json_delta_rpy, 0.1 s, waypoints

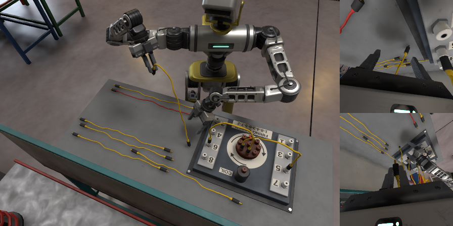R 289 -300 398, 38 31 -87, -64 77 0, 15. L 378 -113 108, 21 -43 -88, 90 44 0, 84. Base. Camera 985 -141 1033, -59 -9 -80, -7 100 -5

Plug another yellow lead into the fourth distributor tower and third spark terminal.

{"right": {"position": {"x": -4.8, "y": -14.0, "z": -0.5}, "rotation": {"roll": 0.1, "pitch": 0.2, "yaw": 0.3}, "grip": 0.00}, "left": {"position": {"x": 0.5, "y": -0.3, "z": -0.2}, "rotation": {"roll": -0.2, "pitch": -0.2, "yaw": 0.1}}, "base": {"forward": -0.1, "left": 0.0, "turn_left": 0.0}}
